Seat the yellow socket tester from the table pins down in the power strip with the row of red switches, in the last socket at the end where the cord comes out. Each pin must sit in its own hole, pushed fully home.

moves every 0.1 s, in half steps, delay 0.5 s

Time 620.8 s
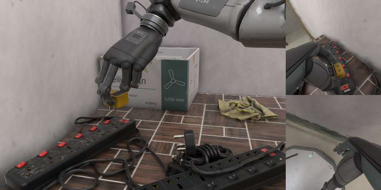C518 R759649397456578455521557579114t518487647i525624648m505625649r485625645l467623622e794530345 L481545397477596516557500582035t518471648i528417649m507417649r488450567l474450560e563503344

L504530500
L504532500
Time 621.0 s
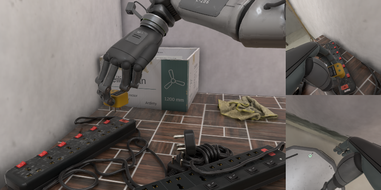C518 R759649397456578455521557579114t518487647i525624648m505625649r485625645l467623622e794530345 L481545397476596516557500582035t518471648i528417649m507417649r488450567l474450560e563503345

L502528499
L502522499
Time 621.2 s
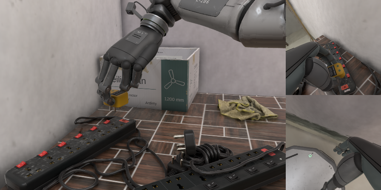C518 R759649397456578455521557579114t518487647i525624648m505625649r485625645l467623622e794530345 L481545397476596516557501582035t518471648i528417649m507417649r488450567l474450560e563504345

L501518497
L502516499
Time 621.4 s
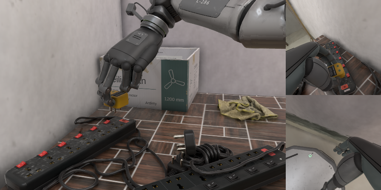C518 R759649397456578455521557579114t518487647i525624648m505625649r485625645l467623622e794530345 L481547397477596516557500582035t518471648i528417649m507417649r488450567l474450560e564504345

L504516498
L504516498
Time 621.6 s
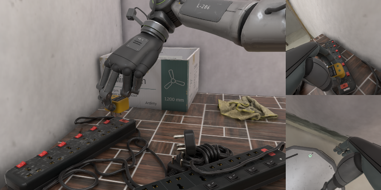C518 R759649397456578455521557579114t518487647i525624648m505625649r485625645l467623622e794530345 L481550397477596516557500582035t518471648i528417649m507417649r488450567l474450560e565505345

L504514500
L503512501
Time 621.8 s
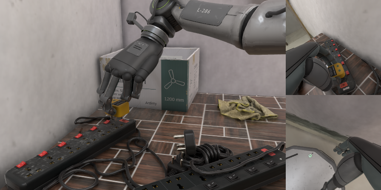C518 R759649397456578455521557579114t518487647i525624648m505625649r485625645l467623622e794530345 L481552397477596516557500582035t518471648i528417649m507417649r488450567l474450560e565505346

hold
hold
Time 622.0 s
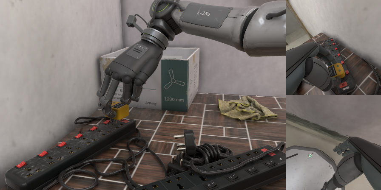C518 R759649397456578455521557579114t518487647i525624648m505625649r485625645l467623622e794530345 L481554397477596516557500582035t518471648i528417649m507417649r488450567l474450560e566506346

hold
hold
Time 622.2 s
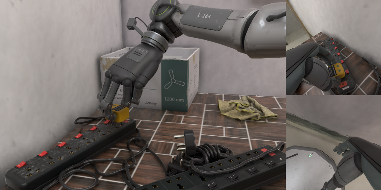C518 R759649397456578455521557579114t518487647i525624648m505625649r485625645l467623622e794530345 L481555397477596516557501582035t518471648i528417649m507417649r488450567l474450560e566506346

L502510499
L502518499
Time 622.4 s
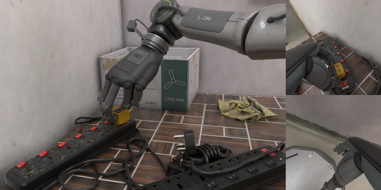C518 R759649397456578455521557579114t518487647i525624648m505625649r485625645l467623622e794530345 L481556397476596516557501582035t518471648i528417649m507417649r488450567l474450560e566506346

L502526499
L503530501
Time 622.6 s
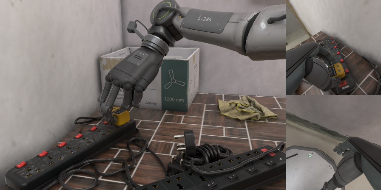C518 R759649397456578455521557579114t518487647i525624648m505625649r485625645l467623622e794530345 L481557397476596516557501582035t518471648i528417649m507417649r488450567l474450560e566506346

L501532502
L500534500
L500534500
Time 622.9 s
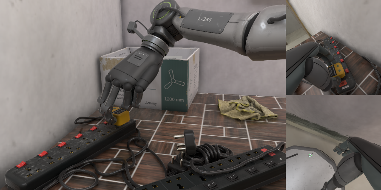C518 R759649397456578455521557579114t518487647i525624648m505625649r485625645l467623622e794530345 L481557397476596516557501582035t518471648i528417649m507417649r488450567l474450560e566507347

L498530501
L500532500
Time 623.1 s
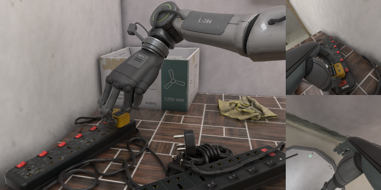C518 R759649397456578455521557579114t518487647i525624648m505625649r485625645l467623622e794530345 L481559397476596516557501582035t518471648i528417649m507417649r488450567l474450560e567507347

hold
hold
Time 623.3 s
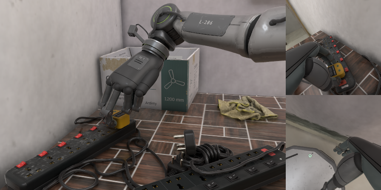C518 R759650397456578455521557579114t518487647i525624648m505625649r485625645l467623622e794530345 L481559397476596516557501582035t518471648i528417649m507417649r488450567l474450560e567507348

L500528500
L500520500
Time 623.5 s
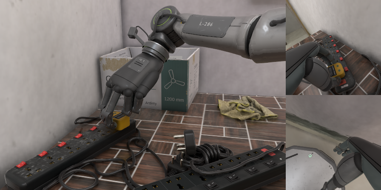C518 R759650397456578455521557579114t518487647i525624648m505625649r485625645l467623622e794530345 L481560397475596516557501582035t518471648i528417649m507417648r488450567l474450560e567507348

L502510499
L502508499
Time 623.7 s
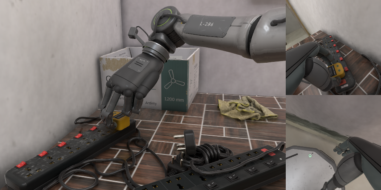C518 R759650397456578455521557579114t518487647i525624648m505625649r485625645l467623622e794530345 L481560397475596516557501582035t518471648i528417649m507417648r488450567l474450560e567507348

hold
hold
hold
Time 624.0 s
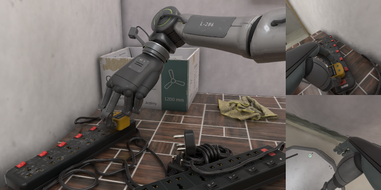C518 R759650397456578455521557579114t518487647i525624648m505625649r485625645l467623622e794530345 L481560397475596516557501582035t518471648i528417649m507417648r488450567l474450560e567507348

L504502500t503473492i499513497m500513496r500499500
L504494500t501490498i500505499m500505499
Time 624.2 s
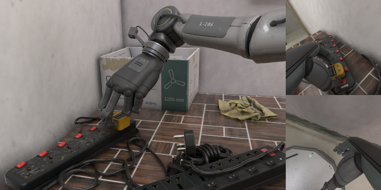C518 R759650397456578455521557579114t518487647i525624648m505625649r485625645l467623622e794530345 L481560397476596516557501582035t518471648i528417649m507417648r488450567l474450560e567507348

L504494500t500501500i500499500m499500500r500501500
L504492500m499500500r500501500
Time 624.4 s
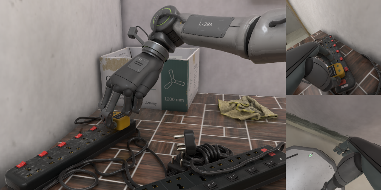C518 R759649397456578455521557579114t518487647i525624648m505625649r485625645l467623622e794530345 L481560397476596516557501582035t518471648i528417649m507417649r488450567l474450560e567507347

L506482499t500501500m500500499
L508470498i499500500m500500499
L509446496t500503500i500498500m500498500
L513428494t500508500i500493500m500494500r500501502l500502502
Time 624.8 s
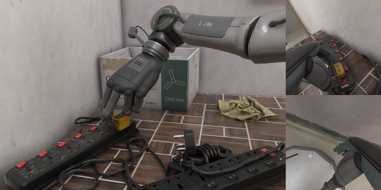C518 R759649397456578455521557579114t518487647i525624648m505625649r485625645l467623622e794530345 L481560397476596515557501582037t518471648i528416649m508416649r488449567l474450560e567507347

L518420491t500510500i500490500m501489500r500501504l500501504
R500500500 L527422487t500511500i500489500m501488500r500501509l501503505
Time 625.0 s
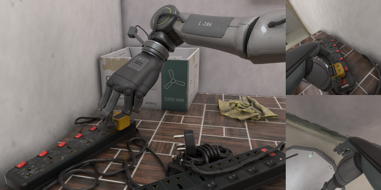C518 R759649397456578455521557579114t518487647i525624648m505625649r485625645l467623622e794530345 L481560397476596516557501582040t518473648i528415649m507415649r488450567l474450560e567507347

L537432479t500510500i500489500m500489500l501501506
L547446474i500494500m500494500
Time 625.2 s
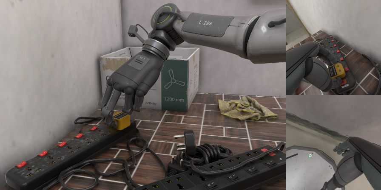C518 R759649397456578455521557579114t518487647i525624648m505625649r485625645l467623622e794530345 L482557397476596516557501582040t518473648i528415649m507414649r488450567l474450560e567507346

L555462472m500498500r500500503l500500504
L552474474r500500502
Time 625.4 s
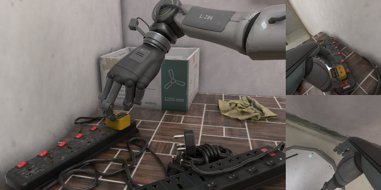C518 R759649397456578455521557579114t518487647i525624648m505625649r485625645l467623622e794530345 L483550396476596516557501582052t518479648i528409649m507409649r488451569l474452562e565506344

L539486480r500500502
Ll501500502
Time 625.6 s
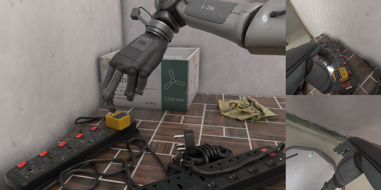C518 R759649397456578455521557579114t518487647i525624648m505625649r485625645l467623622e794530345 L484546396476596516557501582062t518484648i528404649m508403649r488452573l474453565e564506341

Ll501500501
hold
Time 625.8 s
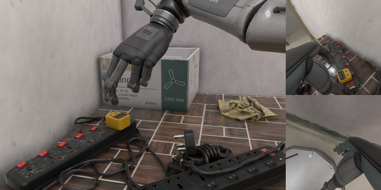C518 R759649397456578455521557579114t518487647i525624648m505625649r485625645l467623622e794530345 L489541393476596516557501582072t518489648i528399649m508399649r488452576l474453568e565507337

hold
hold
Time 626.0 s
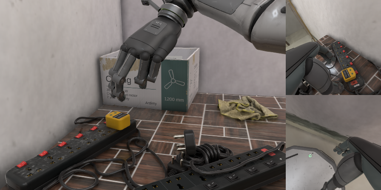C518 R759649397456578455521557579114t518487647i525624648m505625649r485625645l467623622e794530345 L492540392476596516557501582072t518489648i528399649m508399649r488452577l474453570e565508334

hold
hold
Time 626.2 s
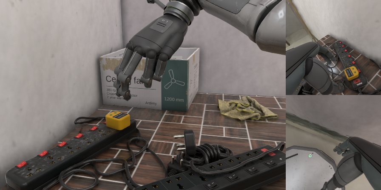C518 R759649397456578455521557579114t518487647i525624648m505625649r485625645l467623622e794530345 L494540391476596516557501582072t518489648i528399649m508399649r488452578l475453571e566508334

hold
hold
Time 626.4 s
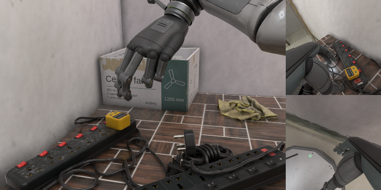C518 R759649397456578455521557579114t518487647i525624648m505625649r485625645l467623622e794530345 L494540391476596516557501582072t518489648i528399649m508399649r488452578l475453571e566508334

hold
hold
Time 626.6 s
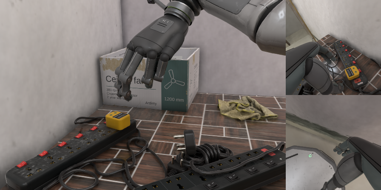C518 R759649397456578455521557579114t518487647i525624648m505625649r485625645l467623622e794530345 L494540391476596516557500582072t518489648i528399649m508399649r488452578l475453571e566508334

hold
hold
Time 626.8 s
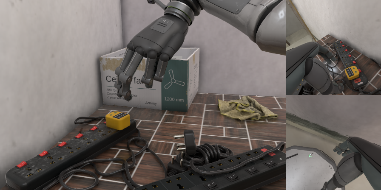C518 R759649397456578455521557579114t518487647i525624648m505625649r485625645l467623622e794530345 L494540391476596516557500582072t518489648i528399649m508399649r488452578l475453571e566508334

hold
hold
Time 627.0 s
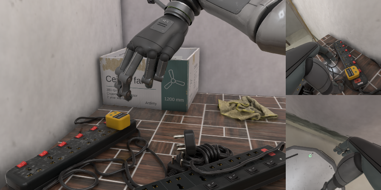C518 R759649397456578455521557579114t518487647i525624648m505625649r485625645l467623622e794530345 L494540391476596516557500582072t518489648i528399649m508399649r488452578l475453571e566508334

done
